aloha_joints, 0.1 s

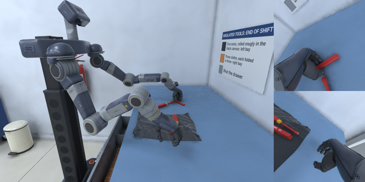R joints 19 33 3 88 15 -87 -17, 563 -322 892, 0 7 -100, 100 0 0, 36, tips 15 21 124, 21 72 125, 4 72 125, -13 72 122, -27 75 109. L joints 22 56 -48 49 13 -66 51, 701 277 836, 3 -4 -100, -84 -54 0, 27, tips 15 -26 124, 21 -68 126, 3 -68 125, -13 -69 122, -27 -71 109. Torso joints 568. Base. Camera 504 -864 1282, -11 95 -30, 99 11 -4
[0.380, 0.985, -0.841, 0.856, 0.219, -1.149, 0.894, 0.28, 0.015, -0.026, 0.124, 0.021, -0.068, 0.126, 0.003, -0.068, 0.125, -0.013, -0.069, 0.122, -0.027, -0.071, 0.109, 0.332, 0.575, 0.050, 1.543, 0.253, -1.522, -0.291, 0.38, 0.015, 0.021, 0.124, 0.021, 0.072, 0.125, 0.004, 0.072, 0.125, -0.013, 0.072, 0.122, -0.027, 0.075, 0.109, 0.568, 0.000, 0.000, 0.000]

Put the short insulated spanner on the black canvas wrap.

[0.378, 0.984, -0.841, 0.850, 0.218, -1.143, 0.895, 0.29, 0.015, -0.025, 0.124, 0.021, -0.068, 0.125, 0.004, -0.068, 0.125, -0.013, -0.069, 0.122, -0.027, -0.071, 0.109, 0.332, 0.576, 0.050, 1.542, 0.253, -1.522, -0.291, 0.38, 0.015, 0.022, 0.124, 0.021, 0.072, 0.125, 0.004, 0.072, 0.125, -0.013, 0.072, 0.122, -0.027, 0.074, 0.109, 0.568, 0.000, 0.000, 0.000]
